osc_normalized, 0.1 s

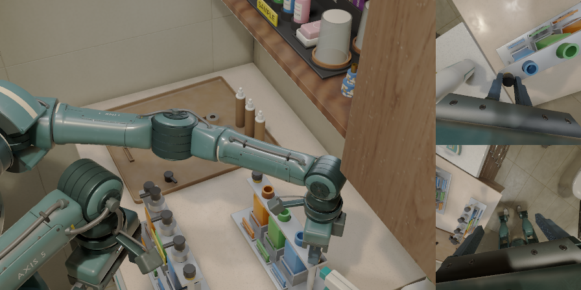R 416 -9 353, 0 0 -100, 0 -100 0, 110. L 638 323 144, 0 0 -100, -13 99 0, 25. Base. Camera 750 -380 1063, -30 67 -67, 92 39 -2

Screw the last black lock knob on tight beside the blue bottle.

[0.000, 0.000, 0.000, 0.000, 0.000, 0.000, -1.00, 0.003, -0.001, 0.000, 0.001, -0.001, -0.006, 0.28, 0.000, 0.000, 0.000]
